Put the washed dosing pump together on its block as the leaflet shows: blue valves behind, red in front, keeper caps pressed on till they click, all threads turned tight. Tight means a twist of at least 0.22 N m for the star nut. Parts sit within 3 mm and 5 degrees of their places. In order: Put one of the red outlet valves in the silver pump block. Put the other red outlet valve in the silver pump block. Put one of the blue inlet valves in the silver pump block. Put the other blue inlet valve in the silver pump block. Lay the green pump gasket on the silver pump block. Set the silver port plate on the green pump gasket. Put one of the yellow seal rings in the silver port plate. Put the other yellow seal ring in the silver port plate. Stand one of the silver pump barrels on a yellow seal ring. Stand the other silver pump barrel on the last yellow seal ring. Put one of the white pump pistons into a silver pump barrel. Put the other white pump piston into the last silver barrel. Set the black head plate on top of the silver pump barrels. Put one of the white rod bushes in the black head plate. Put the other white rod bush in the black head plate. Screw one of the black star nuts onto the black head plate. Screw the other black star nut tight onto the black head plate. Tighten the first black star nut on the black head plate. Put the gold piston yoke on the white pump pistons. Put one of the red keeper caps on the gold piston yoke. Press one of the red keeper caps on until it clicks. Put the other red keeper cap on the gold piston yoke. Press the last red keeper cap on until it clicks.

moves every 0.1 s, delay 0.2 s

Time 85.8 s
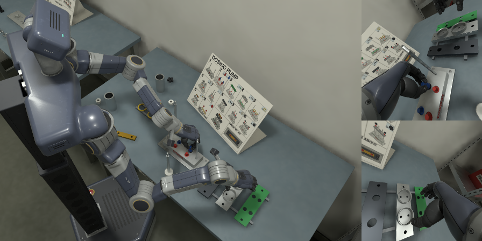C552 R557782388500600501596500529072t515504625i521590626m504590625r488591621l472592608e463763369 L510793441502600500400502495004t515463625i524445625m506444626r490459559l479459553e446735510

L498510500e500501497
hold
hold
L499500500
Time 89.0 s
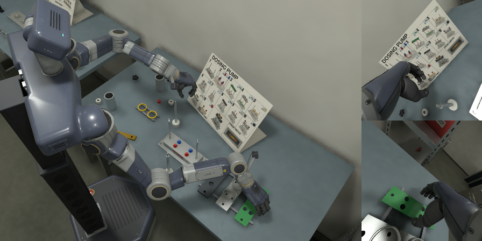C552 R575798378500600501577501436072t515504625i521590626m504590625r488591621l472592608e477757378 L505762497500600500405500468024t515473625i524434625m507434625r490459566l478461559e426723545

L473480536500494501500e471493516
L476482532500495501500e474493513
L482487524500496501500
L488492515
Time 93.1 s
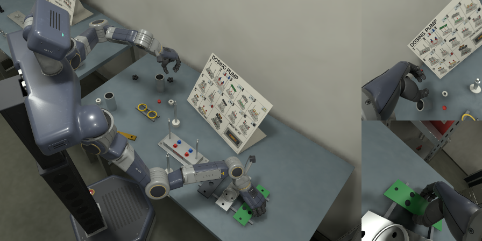C552 R574806378500600500576500435053t516512624i521580625m504580625r488579622l472576609e475758380 L488749522499600500410499456028t515475625i524432625m507432625r490459566l478461559e405719557

R499449500500487500500e505492489
R498447501500485501500e507490489
R497446502500483501500
R493449506500482500500
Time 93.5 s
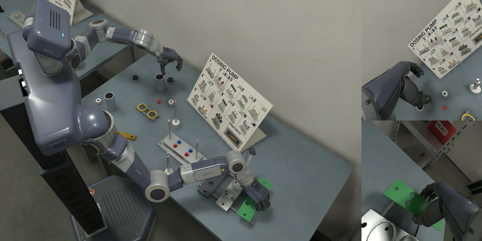C552 R574789378500600500584499445053t516512624i521580625m504580625r488579622l472575609e476757375 L488749522499600500410499456061t515491625i524415625m507415625r490459566l478461559e405719557

R486456512500482500500t499515498m500494499
R479464518500482500500
R470475525501482501500
R464484532501482501500e490508499
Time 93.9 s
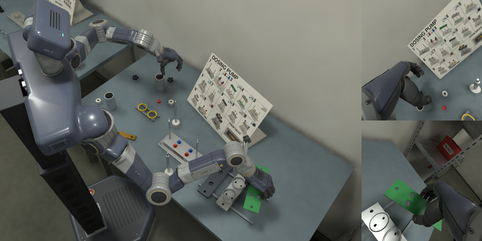C552 R571768381500600499595499469053t516512624i521580625m504580625r488579622l472575609e479753371 L489749522499600500410499456062t515492625i524415625m507415625r490459566l478461559e405719557

R461490535500483501500e488510501
R459493536500483501500e488511504
R458494537501483501500e488511506
R459494537501484501500e490510506
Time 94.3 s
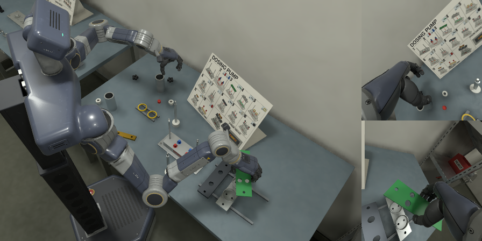C552 R557760393500600499600500496053t515511624i521580625m504579625r488579622l472575609e474756371 L488749522499600500410499456062t515492625i524415625m507415625r490459566l478461559e405719557

R459494537500484501500e492508507
R459494537500483501500e494507507
R459494537501483501500e496505507 L499499500
R459494537501484501500
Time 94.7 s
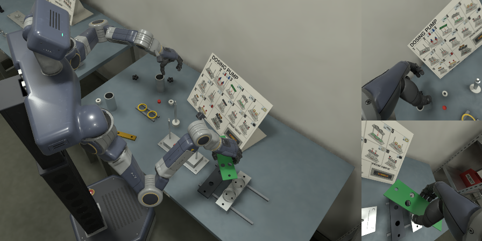C552 R540757409500600499598500521053t515511624i521580625m504579625r488579622l472575609e469761373 L488749522499600500410499456062t515492625i524415625m507415625r490459566l478461559e405719557

R459494538500484501500
R459494537500484501500
R459495537501484501500
R460497535501485501500
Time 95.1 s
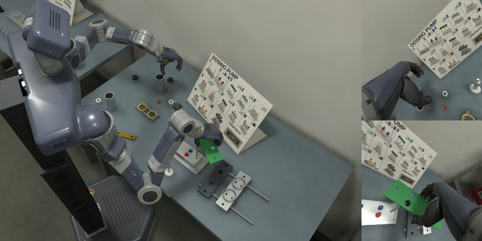C552 R523754426500600499590500544053t515511624i521580625m504579625r488579622l472575609e468763377 L488749522499600500410499456062t515492625i524415625m507415625r490459566l478461559e405719557

R465501530500486500500e501501508
R471505524500486500500
R482507515501488501500
R491509507501491501500
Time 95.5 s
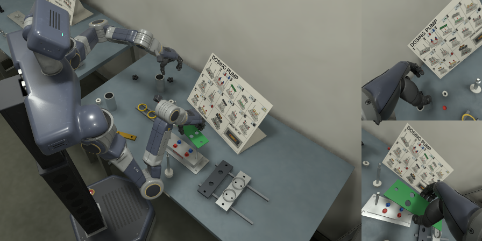C552 R506753441500600499577500564053t515511624i521580625m504579625r488579622l472575609e468764382 L488749522499600500410499456062t515492625i524415625m507415625r490459566l478461559e405719557

R497511502
R499511499500498500500
R499506499
hold
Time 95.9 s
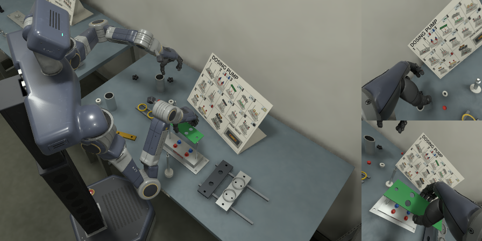C552 R501757445499600500568501573053t515511624i521580625m504579625r488579622l472575609e464766382 L488749522499600500410499456062t515492625i524415625m507415625r490459566l478461559e405719557

hold
hold
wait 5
R500500498
L499499498
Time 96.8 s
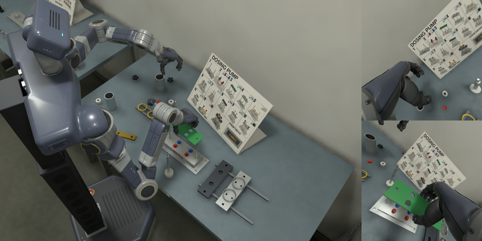C552 R501759445499600500567501574053t515511624i521580625m504579625r488579622l472575609e462767382 L488749522499600500410499456062t515492625i524415625m507415625r490459566l478461559e405719557

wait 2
L499500500
hold
R499500500500500499500
R500500500500499498500
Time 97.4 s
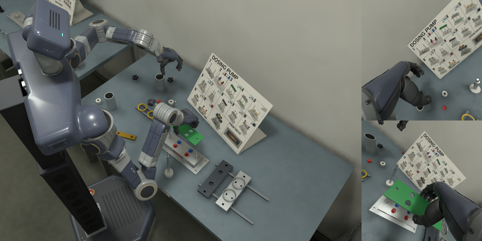C552 R502759445499600500567501574053t515511624i521580625m504579625r488579622l472575609e462767382 L488749522499600500410499456062t515492625i524415625m507415625r490459566l478461559e405719557

R500500500500498498500 L499499499
R500501500500499498500
R499503500
R499505499
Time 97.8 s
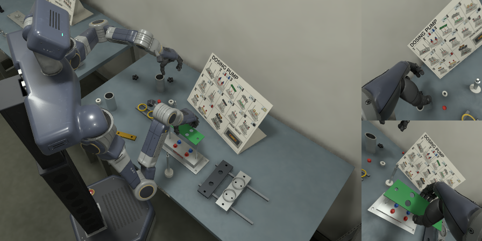C552 R502760445502600500566499575053t515511624i521580625m504579625r488579622l472575609e461768382 L488749522499600500410499456062t515492625i524415625m507415625r490459566l478461559e405719557

R499506499
R499505499
R499503499
hold
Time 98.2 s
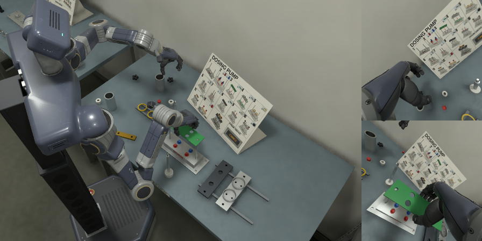C552 R502762445502600500566499575053t515511624i521580625m504579625r488579622l472575609e458769382 L488749522499600500410499456062t515492625i524415625m507415625r490459566l478461559e405719557

hold
hold
R498500500500499498500
R498501499501499496500
R497502499502500494500
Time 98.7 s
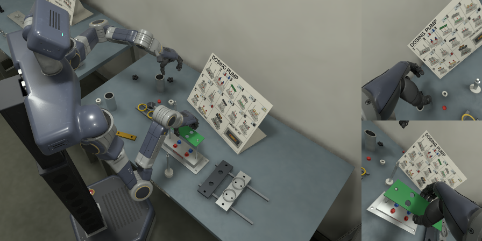C552 R502763445503600500566498575053t515511624i521580625m504579625r488579622l472575609e457769382 L488749522499600500410499456062t515492625i524415625m507415625r490459566l478461559e405719557

R496503499503500493500
R497503498503500494500
R498504499
R499505499500500499500
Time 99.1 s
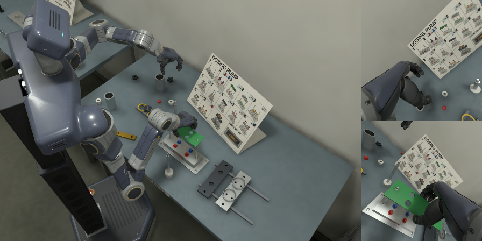C552 R502764445510599502565491575053t515511624i521580625m504579625r488579622l472575609e448772383 L488749522499600500410499456062t515492625i524415625m507415625r490459566l478461559e405719557

R499505499
R499505499
R500505499499500503500
R501503500498500506500
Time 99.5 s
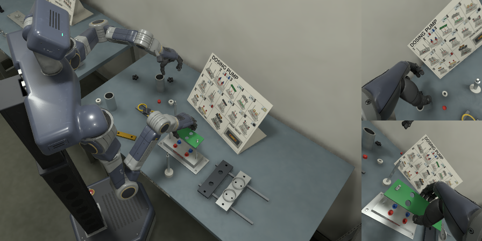C552 R502766445513599503565489575053t515511624i521580625m504580625r488579622l472575609e442774385 L488749522499600500410499456062t515492625i524415625m507415625r490459566l478461559e405719557

R502501500497500507500
R501500500498500506500
R500500499499500504500
hold
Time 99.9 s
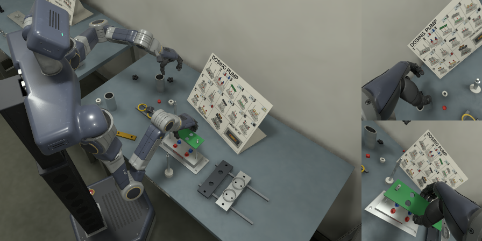C552 R502768445505600500565497576053t515511624i521580625m504580625r488579622l472575609e448772384 L488749522499600500410499456062t515492625i524415625m507415625r490459566l478461559e405719557

hold
R499507499
R499515499499500499500
R499524500
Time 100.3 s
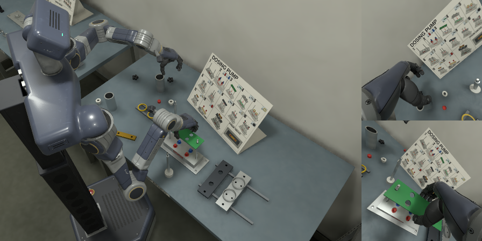C552 R502768445503600500565498576053t515511624i521580625m504580625r488579622l472575609e451772383 L488749522499600500410499456062t515492625i524415625m507415625r490459566l478461559e405719557

R500530500t501516499i499492500r500497499
R499534499
R499534499
R499532499
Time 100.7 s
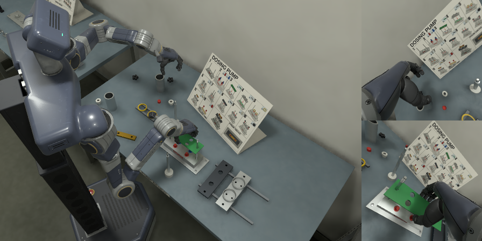C552 R502780445503600499565499576053t516511624i521580626m504580625r488578621l472575609e439774387 L488749522499600500410499456062t515492625i524415625m507415625r490459566l478461559e405719557

R499528499
R500521499
R500516499
R499513498
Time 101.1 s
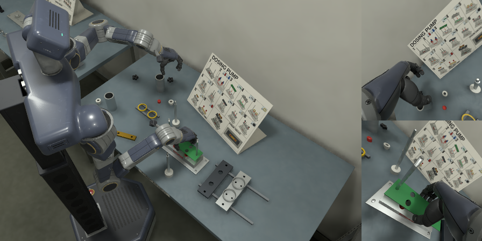C552 R502793445503600499565499576053t516512625i520580626m504580626r488577621l472575609e424775393 L488749522499600500410499456062t515492625i524415625m507415625r490459566l478461559e405719557

R499511498
R499506499t499515498i500491499m501493498
hold
hold
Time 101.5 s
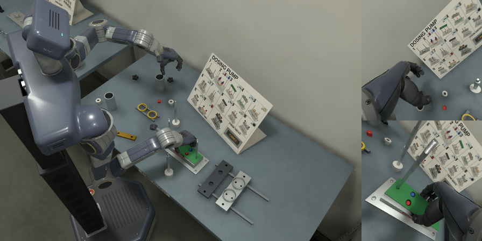C552 R502799445503600499565499576053t516512625i520580626m504580626r488576621l472575609e419774396 L488749522499600500410499456062t515492625i524415625m507415625r490459566l478461559e405719557

Rt499512499i500494499m500495499
Rt500504500i500498500m500498500
Rt500499500i500501500m500501500r500501500l500501500
Rt500498500i500502500m500502500r500503500l500503500
Rt500497500i500503500m500503500r500504500l500504500
Rt500496500i500504500m500504500r500505500l500505500
Rt500495500i500506500m500507500r500509501l501511500
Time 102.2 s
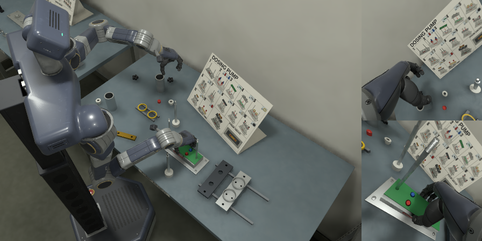C552 R502799445503600499566499576058t516509625i521582626m505582626r488578621l472577609e419774396 L488749522499600500410499456062t515492625i524415625m507415625r490459566l478461559e405719557

Rr500508501
Rt499499500
Rr500502500l500501500
R500499499l499502500
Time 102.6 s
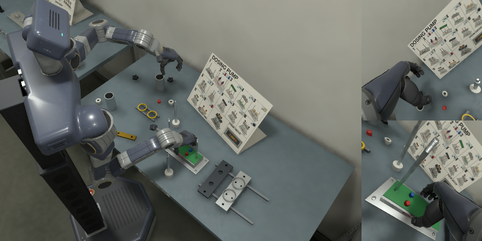C552 R502799445503600499565499576069t516505625i521588626m505588626r488587622l473589609e419774396 L488749522499600500410499456062t515492625i524415625m507415625r490459566l478461559e405719557

R500491499
R499481499
R500469498
R502460497
